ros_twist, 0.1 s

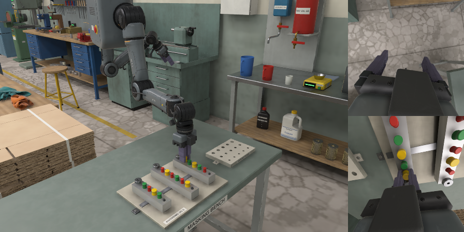R 86 -685 888, 0 0 -100, -95 -32 0, 17. L 430 202 1084, 57 0 -82, 0 -100 0, 94. Base. Camera -405 -1616 1526, 40 83 -39, 90 -44 -2

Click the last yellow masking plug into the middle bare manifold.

right_twist: {linear: {x: -0.001, y: 0.030, z: -0.069}, angular: {x: 0.00, y: 0.00, z: 0.00}}
right_gripper: {position: 0.000}
left_twist: {linear: {x: 0.000, y: 0.000, z: 0.000}, angular: {x: 0.00, y: 0.00, z: 0.00}}
left_gripper: {position: 0.094}
cmd_vel: {linear: {x: 0.000, y: 0.000}, angular: {z: 0.00}}
